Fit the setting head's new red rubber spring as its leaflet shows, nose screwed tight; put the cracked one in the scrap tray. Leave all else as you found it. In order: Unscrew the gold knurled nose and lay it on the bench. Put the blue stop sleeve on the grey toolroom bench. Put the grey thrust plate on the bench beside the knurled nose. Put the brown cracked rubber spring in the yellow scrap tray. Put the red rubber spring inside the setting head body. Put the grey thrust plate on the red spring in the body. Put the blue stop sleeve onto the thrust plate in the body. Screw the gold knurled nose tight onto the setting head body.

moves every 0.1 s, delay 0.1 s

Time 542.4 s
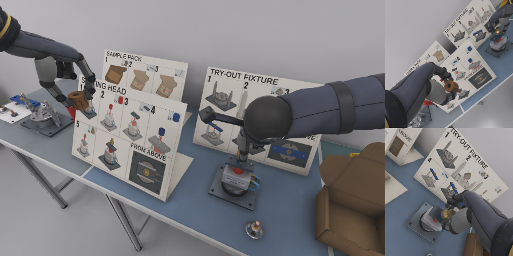C540 R532591336500600501525499597036t515521624i524572625m507572625r490540566l479539559e599516290 L437548336500600500444500417025t516474624i524434625m507434625r490457556l478458551e371545278

hold
hold
Rt500505500i500496500m500495500
R501500500
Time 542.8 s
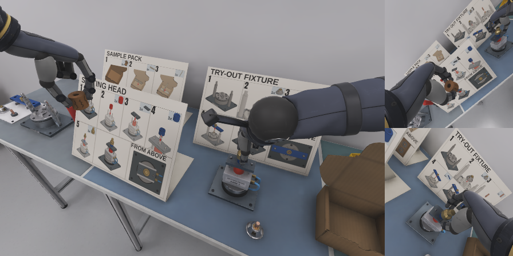C540 R532591336500600500522500598036t515521624i524572625m507572625r490540566l479539559e601517289 L437548336500600500444500417025t516474624i524434625m507434625r490457556l478458551e371545278

Ri500496500m500495500
Rt500504500i500496500m500495500
Rt500504500i500496500m500495500
Rt500499500i500496500m500499500
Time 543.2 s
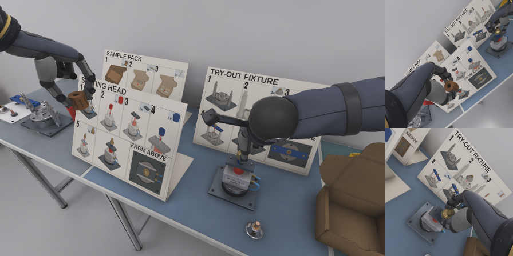C540 R532591336500600500522500598026t515526624i524568625m507567626r490540566l479539559e601517289 L437548336500600500444500417025t516474624i524434625m507434625r490457556l478458551e371545278

Rt500501500i500501500m500498499
Rt501507498i500498499m499496498r500500499
Rt501513497i499496499m499494498r500500497l500500498
Rt501514497i499494499m500493498l501500497
R500500500500502500500r500500497
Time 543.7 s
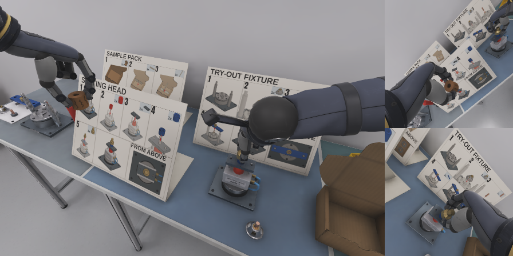C540 R532591336500600500522500598023t515528624i524566625m506565626r490540564l479539558e601517289 L437548336500600500444500417025t516474624i524434625m507434625r490457556l478458551e371545278

R500500500500512500500t501510498i500496499m500494498r500500497l501501497
R500500500500524500500t501509498
R500500501500538500500r500500497l500500498
R500500500500549500500i499496499r500500497l500500498e459494520
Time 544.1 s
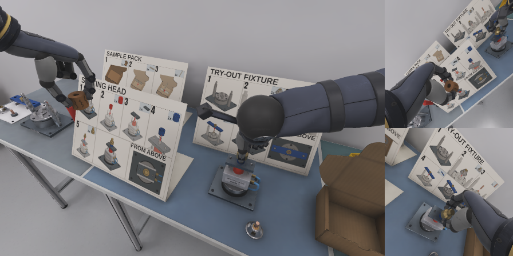C540 R532591336500600500546500589023t515527624i524565625m506565626r490540561l479540555e596516292 L437548336500600500444500417025t516474624i524434625m507434625r490457556l478458551e371545278

R500500500500553500500t501511497l500500498
R500500500500553500500t501512497i499495499m500493498r500501497l500501498
R500500500499553500500t502514496m500493497l500501498e464498511
R500500500499554500500i499494498m500492497e467497508
